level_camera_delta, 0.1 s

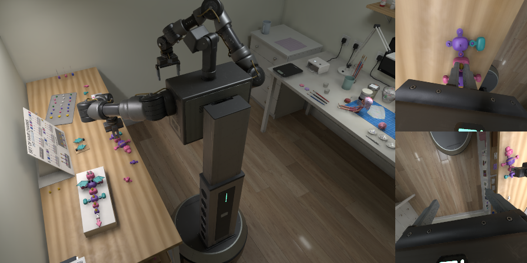R -169 882 1437, 0 100 0, -89 0 -46, 110. L -520 1256 1318, 0 100 0, 89 0 46, 10. Base. Camera 1299, 0 68 73, 100 0 0

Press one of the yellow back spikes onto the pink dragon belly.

R500500500 L500501500500500500515 B500500500
